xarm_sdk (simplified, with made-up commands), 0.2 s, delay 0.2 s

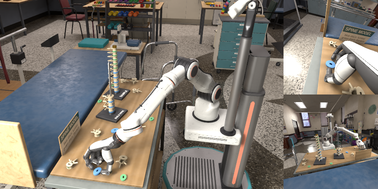R 584 604 15, 10 33 -94, 95 -33 -2, 24, tips 24 35 154, 24 98 157, 9 62 106, -14 57 94, -31 55 85. Base. Camera 225 1431 903, 15 -87 -48, -98 -18 0
arm.set_servo_cartesian([584.2, 604.1, 14.8, -179.1, -20.0, 70.6])
arm.set_gripper_position(151)
arm.move_thumb(23.6, 34.7, 154.4)
arm.move_index(23.7, 98.4, 156.6)
arm.move_middle(8.8, 61.9, 105.7)
arm.move_ring(-13.9, 57.2, 93.6)
arm.move_little(-30.5, 55.4, 84.6)
base.move(0.0, 0.0, 0.0)

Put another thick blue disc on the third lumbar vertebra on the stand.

arm.set_servo_cartesian([584.3, 603.9, 11.3, -179.2, -20.2, 70.7])
arm.set_gripper_position(110)
arm.move_thumb(23.3, 35.5, 154.4)
arm.move_index(24.5, 89.6, 156.6)
arm.move_middle(8.8, 61.9, 105.9)
arm.move_ring(-14.0, 57.3, 93.8)
arm.move_little(-30.0, 55.3, 84.5)
base.move(0.0, 0.1, 0.0)
